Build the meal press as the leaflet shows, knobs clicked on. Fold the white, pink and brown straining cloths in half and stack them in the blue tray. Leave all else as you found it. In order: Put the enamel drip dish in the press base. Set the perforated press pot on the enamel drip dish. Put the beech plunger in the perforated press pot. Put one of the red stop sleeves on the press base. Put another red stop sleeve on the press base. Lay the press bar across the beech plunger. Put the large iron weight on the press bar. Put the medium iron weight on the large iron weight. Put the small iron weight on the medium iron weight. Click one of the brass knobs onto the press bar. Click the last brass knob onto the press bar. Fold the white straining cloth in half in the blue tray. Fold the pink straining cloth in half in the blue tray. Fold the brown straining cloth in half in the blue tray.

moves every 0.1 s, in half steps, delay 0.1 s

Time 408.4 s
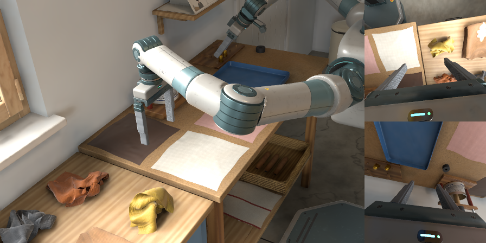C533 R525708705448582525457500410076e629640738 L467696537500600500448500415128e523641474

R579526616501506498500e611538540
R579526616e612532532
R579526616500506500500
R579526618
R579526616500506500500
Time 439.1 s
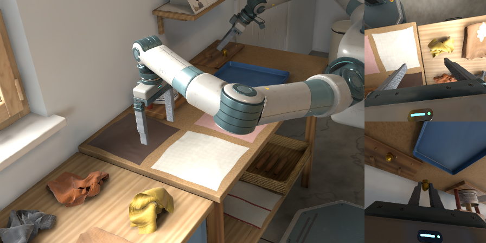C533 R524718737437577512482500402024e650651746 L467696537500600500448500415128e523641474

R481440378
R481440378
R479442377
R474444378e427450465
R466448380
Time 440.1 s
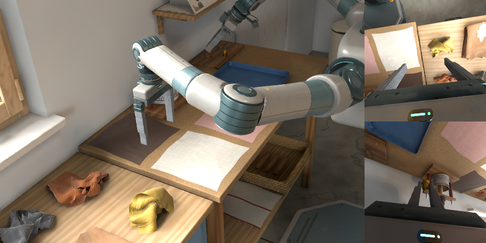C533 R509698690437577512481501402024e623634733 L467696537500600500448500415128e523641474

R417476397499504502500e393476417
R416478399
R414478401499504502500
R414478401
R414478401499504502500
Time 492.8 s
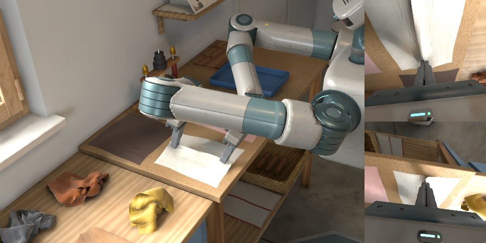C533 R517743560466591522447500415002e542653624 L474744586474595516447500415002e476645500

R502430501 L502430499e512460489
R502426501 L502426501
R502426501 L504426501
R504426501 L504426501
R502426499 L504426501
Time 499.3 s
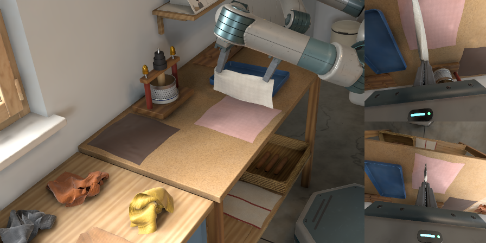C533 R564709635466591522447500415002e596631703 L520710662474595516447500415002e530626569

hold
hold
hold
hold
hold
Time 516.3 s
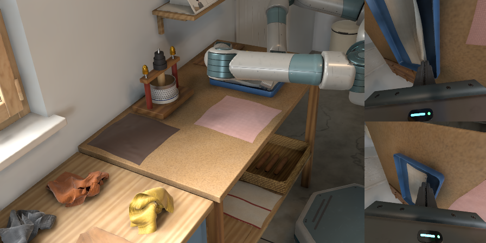C533 R570744686493575566457557430002e593649711 L527744712502578562457557430002e522666589

hold
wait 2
R502496499 L502494499
R499488496 L500486494
R495478488500500500503 L497474489502500501503
R491466481500500500506 L493464481500500500506
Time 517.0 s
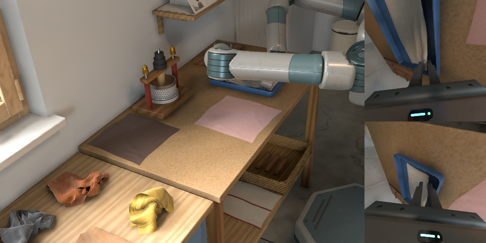C533 R570743685493575566457557430017e593648711 L526744712503578562457557430017e522666588

R489456472 L491456474499500502500
R487450465497500503506e501462475 L490450470495500503506
R488448461492500506500e507452483 L490448462490500505500
R489446457485500508505e512452493 L491446458485500508505
R494448455482500512500 L494448455482500512500
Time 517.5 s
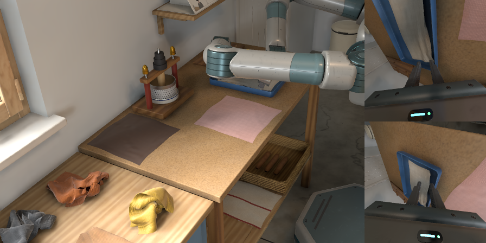C533 R567736680492576565456556429029e593642707 L524736707502579561456556429029e521661583

R496450455480500511504 L496452455480500513504e509438492
R496456457480500511500 L496456457480500513500e509442496
R496462462483500510500 L496460462482500512500e510448501
R498468470487500509500 L499468468485500508500
R498474477490500507500 L498474477488500507500
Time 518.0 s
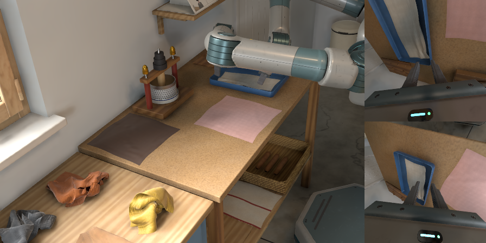C533 R566726671487582555453544423038e596635708 L522727698495586551452543424038e522649581

R501482484 L501484484
R500490492495500503503 L500488492495500503503
hold
hold
hold
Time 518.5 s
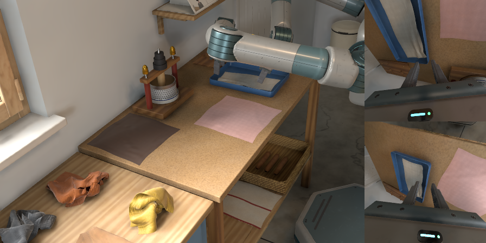C533 R565723668484584551452538421041e597633709 L522724695492588547451538421041e523645581

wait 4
L506500502
L505500504
hold
hold
hold
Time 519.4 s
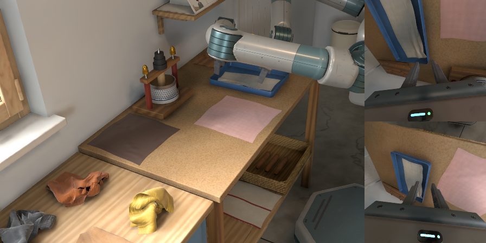C533 R565723668484585551452538421041e597633709 L522724696492588547451538421041e524645581

R502498499 L502498499
R501502488498502501500 L501502488498500501500
R499506475495502505503 L499506475495502505500
R494512455490502507500 L496512455491502508500
R491516437487502509500 L492516440487504509503
R487520421485504510500 L490518424485504510500e500488465
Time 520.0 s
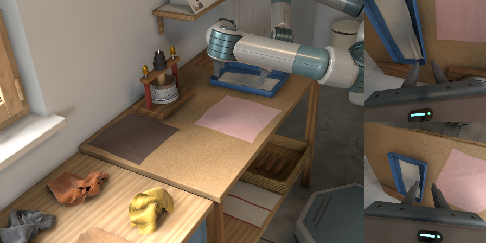C533 R564724664482586548450534421044e596634708 L521725691491589544450534421041e523645580

R485524408482504512500 L489522414482504512504e501486461
R484526404480504513500 L485524406480504513500e501488461
R485526400479504515504 L486526404480504513500e501492461
R485526400479504515500 L486526402478504512500e502490463
R482526401479504515500 L488526405480504513503
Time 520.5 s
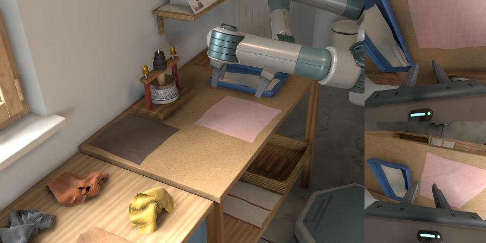C533 R561729646477589538446521419048e592639699 L518730674485593534445520419046e523643572

R483526399479504515500 L488528403479502515500
R482528401479502515500 L487530407480502513500
R485538413482502513500 L488540418482502512500
R490550426485502510503 L491550431485502510500
R493556450488502507500 L493556452488502507500e495520496
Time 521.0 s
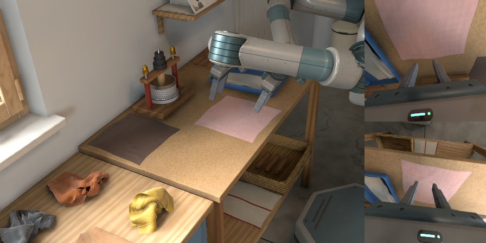C533 R557736627469591528442505419048e587646689 L515737656477595522443505418049e524642563

R497556468 L498556470
R500548485495500503500 L499546487
R502538494498500501503 L504538495
R502524499499500502503 L502522499
hold
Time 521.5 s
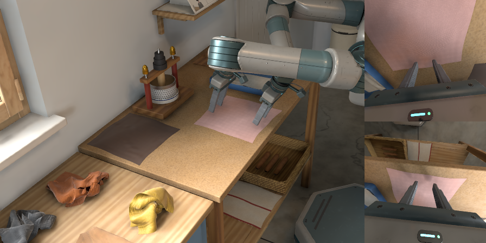C533 R556746622467591524442500419051e585653685 L514747651475595518442500419049e523646563

hold
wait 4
R502500501 L502500501
R502502501 L502502501
R502504501 L502504501
R502504501 L502506499
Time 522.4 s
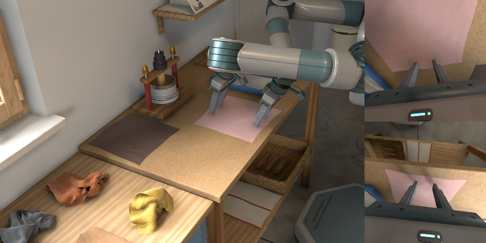C533 R556747622467591524442500419051e585655684 L514748651475595518442500419049e522647563

R502504501 L504506499
R502504501
R502506501
R502506501500500500497 L502504499
hold
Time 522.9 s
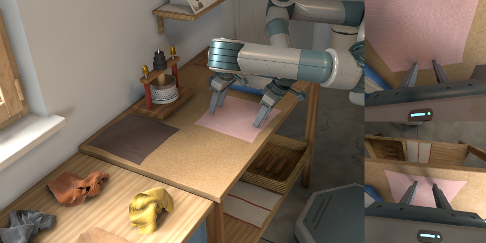C533 R556748622467591524442500419051e585655684 L514748651475595518442500419049e522647563

hold
R502504501
hold
hold
R501502502
R501502502500500500496 L504504501500500500495
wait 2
R502504501
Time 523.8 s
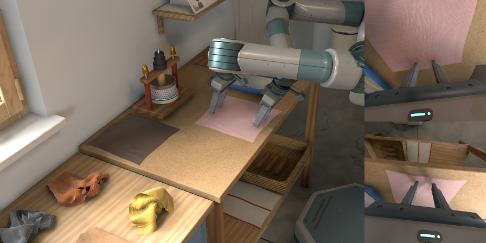C533 R556748622467591524442500419045e585655684 L514748651475595519442500419045e522647563

R502504501500500500495 L502502499498500499495
L502504499
hold
hold
R502502501498500499495 L502504499500500500495
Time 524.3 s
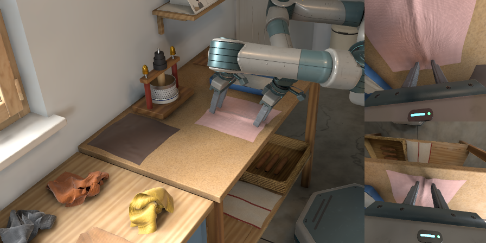C533 R556748622467591524441500419040e585655684 L515748651475595518442500419040e522647563

hold
R501504502
hold
R502504501500500500495 L502504499500500500496
hold
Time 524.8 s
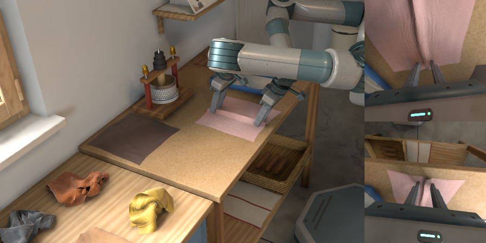C533 R556748622467591524441500419035e585655685 L515748651475595518442500419035e522647563

R502502501
hold
R502502501500500500496 L502504499498500499494
R502504501
hold
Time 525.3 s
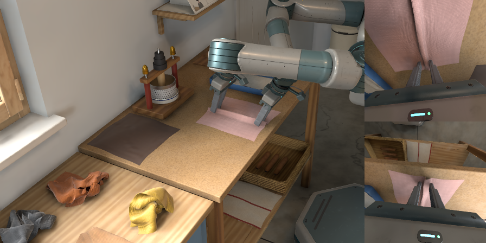C533 R556748622467591524441500419027e585655684 L515748651475595519442500419026e522647563

hold
R502502501500500500494 L502504501500500500496
hold
hold
hold
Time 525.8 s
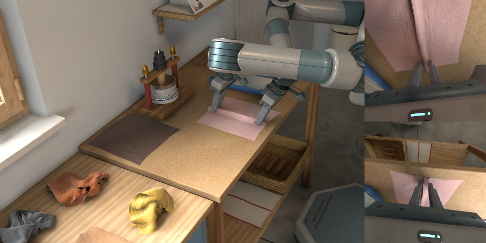C533 R556748622467591524441500419021e585655684 L515748651475595518442500419022e522647563

R502504501500500500496 L502506499500500500495
L502504499
hold
hold
R502502501500498500495 L502504499498500499495
hold
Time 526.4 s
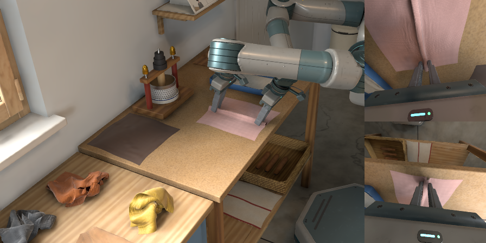C533 R556748622467591524441500419018e585655684 L515748651475595519442501419018e522647563

hold
R503504503
R503504503498500499493 L502504499500500500493
R503502503498500499493 L502504499500500500493
R502502501500500500495 L502504501500500500495
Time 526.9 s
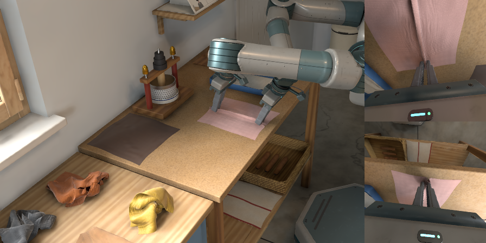C533 R556748622466591524442500419010e585655684 L515748651475595518442500419010e522647563

R502504501500500500495 L502504501499500502495
R502502501500500500495 L502504501499500502495
hold
hold
R503504503
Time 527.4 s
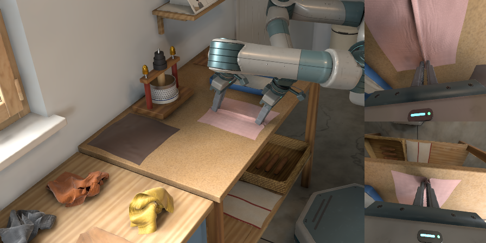C533 R556748622466591523442499419009e585655685 L515748651474595519442500419009e522647563

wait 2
R501494502 L501496498
R502484501 L501486498
R502468501 L500470500
R502452499 L502452501
R504440499 L504438501500500500500
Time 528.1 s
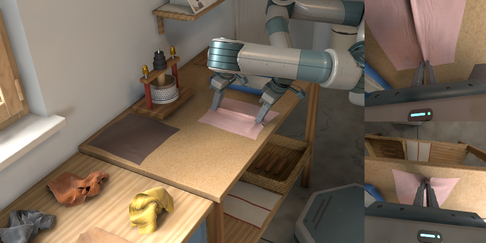C533 R555746622467591523442499419008e585654685 L514746651474595518442500419009e522647563

R504432501 L504430501
R502428501 L502426501e513460491
R502426501 L501426502e513458491
R502426501 L501424502
R504426501 L502424501
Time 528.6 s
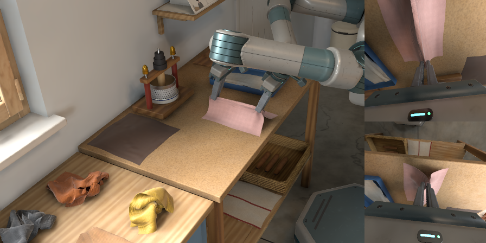C533 R556733622467591523442499419008e587647687 L514733651475595518442500419009e525640560

R504426501 L502426501
R502426501 L502426501
R502426501 L502428501
R502430501 L502430501e514468494
R502438499 L502438501e514470496
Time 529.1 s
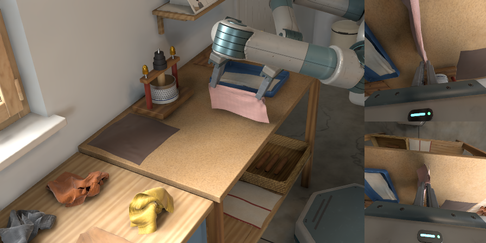C533 R555718622467591523442499419008e589638688 L514719651475595518442500419009e527633558

R504448501 L501446502
R504458501 L503458503
R504468501 L504468501
R502480501 L502478501
R502488501
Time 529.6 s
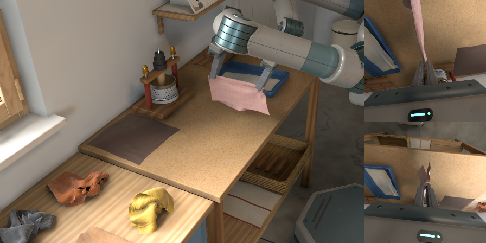C533 R556710622467591523442500419008e591633689 L514710651475595518442500419009e529628556

L502494501
hold
hold
hold
hold
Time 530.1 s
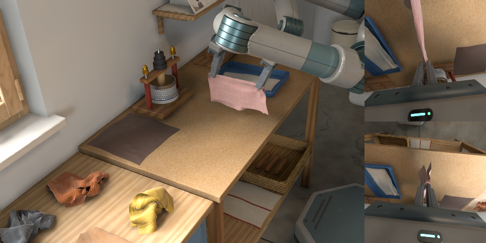C533 R555709622467591523442500419008e592632689 L514709651475595518442500419009e530627556

hold
hold
hold
hold
hold
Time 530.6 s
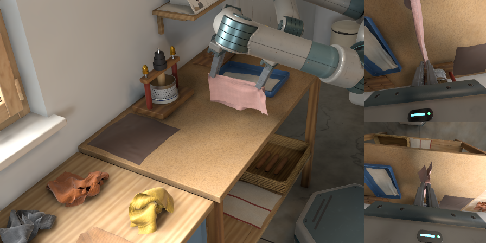C533 R555709622467591523442500419008e592632689 L514709651475595518442500419009e530627556

hold
hold
hold
hold
hold
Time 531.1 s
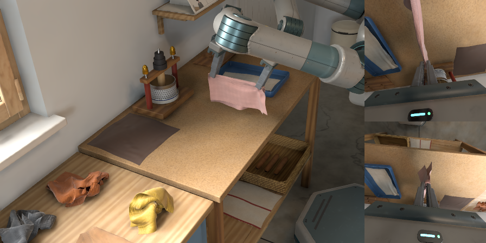C533 R555709622467591523442500419008e592632689 L514709651475595518442500419009e530627556

hold
hold
hold
hold
hold
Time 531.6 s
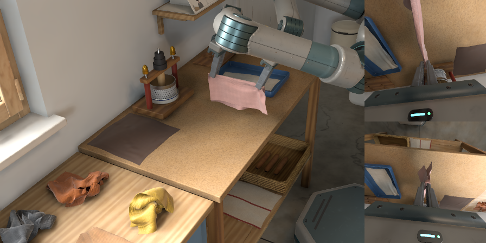C533 R555709622467591523442500419008e592632689 L514709651475595518442500419009e530627556

R505498510 L503498511
R508496523 L506498523
R511496541 L509498540
R515496556500498500500 L513498556500498500500
R517498571 L516498569
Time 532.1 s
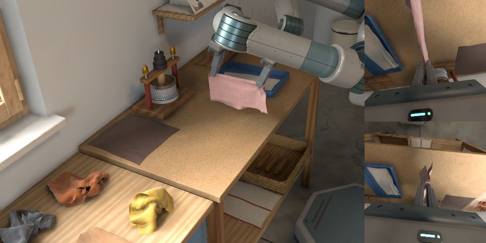C533 R556709626466591523442499419008e592632691 L515709655475595518442500419009e529627559

R521496581501498498500 L517498578500496500500e501492584
R521496585501498498500 L518498582
R523496588 L518498584
R523496588500496500500 L518496584501498502500
R523498588 L518496584501496502500
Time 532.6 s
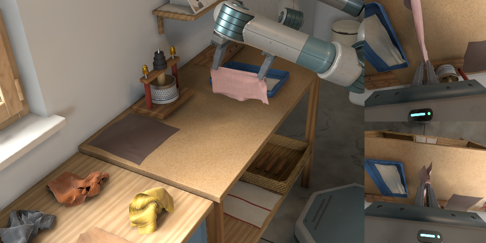C533 R560708642466591523443500418008e597631706 L518709670475595517444500417009e530625574

R523498588500496500500 L520498585
R523498588 L520498585502496501500e514504589
R523496588 L520498585e516504588
R523496588501498498500 L520496585502498501500
R525496586 L520498585502498501500
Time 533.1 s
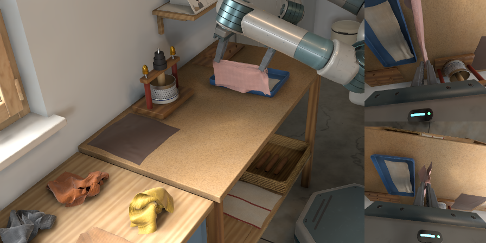C533 R563708659466591522445499416008e605632723 L521709686474595517445500416009e532625591

R525498586502496501500 L520498583
R525498586 L520500583500496500500
R525498586502496501500 L522498583
R528500585 L524500582e532516586
R528502585501498498500e571512572 L526502582502498501500e534516585
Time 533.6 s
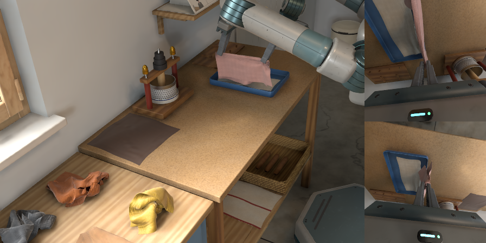C533 R568708676465591522447500415008e616634739 L525709703474595516447500415009e537628607

R532504584501498498500 L529506581504498501500
R535506583502498499500 L531506580
R537508581503498497500 L534510576504498499500
R540512578505498497500 L537512575504498499500
R543514577505498497500 L539516574507498498500
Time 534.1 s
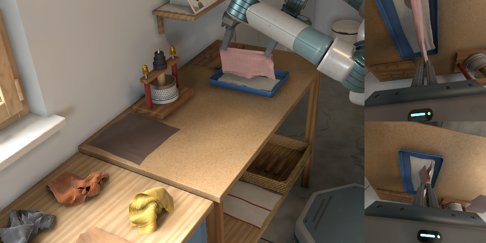C533 R574709692466591522449501414008e631637752 L531710719474595517448501414009e543631622

R545516575505498497500 L542516572e537528569
R546518571505498497500 L543516568507498498500e536528564
R545518567505500497500 L542516564e538528563
R541516560505500497500 L538516557507498498500e532528555
R534512549505500497500 L532514549
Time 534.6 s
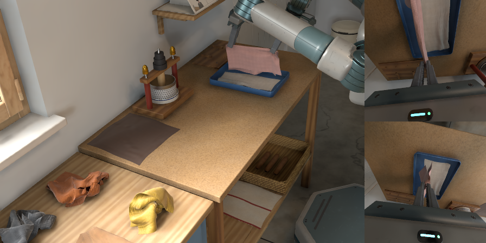C533 R582713707467591524450504414008e645641763 L539714733475595519450505414009e550636634

R526508539 L525510536
R521506529 L520506526
R514504516502500499500 L512502516
hold
hold
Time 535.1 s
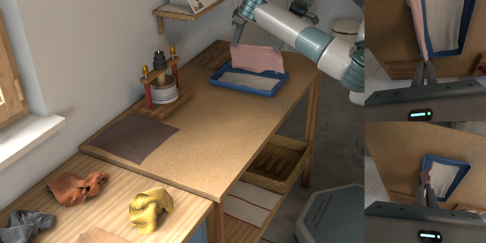C533 R587715714467591526450506414008e654644767 L543716739476595521450507414009e554639640

hold
hold
hold
hold
hold
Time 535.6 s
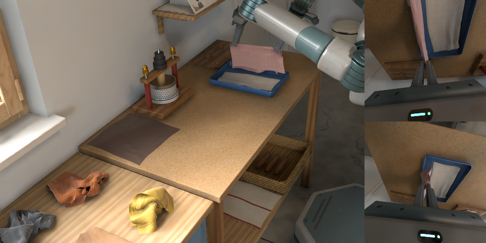C533 R587715714468591526450507414008e654644767 L543716740476595521450507414009e555639641

hold
hold
hold
hold
hold
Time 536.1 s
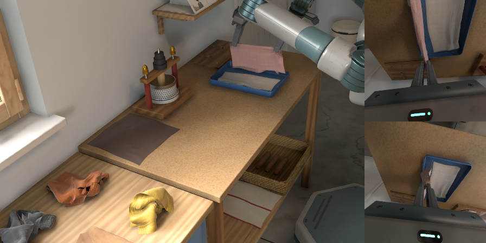C533 R587715714468591526450507414008e654644767 L543716740476595521450507414009e555639641

hold
hold
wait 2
R497502495501500498500 L498502493502500499500
R495506490503500497500 L493506490505500497500
R487514486505498497500 L488512484507500496500
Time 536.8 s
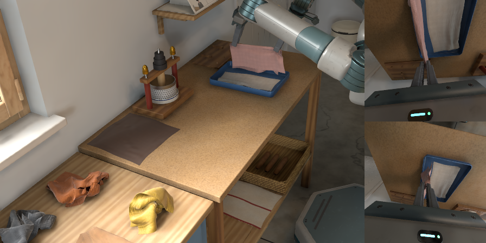C533 R587715714468591526450507414008e654644767 L543716740476595521450507414009e555639641

R483518480507498496500e454500481 L481518478508500494500
R479524473508498494500e439502472 L479522471510498495500
R478526469510500495500e432498468 L478526467510498495500
R479528465510500495500e427502463 L479526465512500495500
R479526463512500495500e424506460 L479526463512500493500
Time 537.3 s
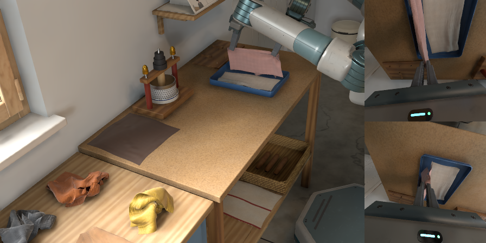C533 R584719711471591530451512414008e644644763 L540720736479594526451513414009e548640634

R479526463512500493500 L479526463512500493500
R480526461512500493500 L479526463512500493500
R479526463512500493500 L479526463512500493500
R479528463512500493500 L481528463513500491500
R481528463515498492500 L481528463515500492500
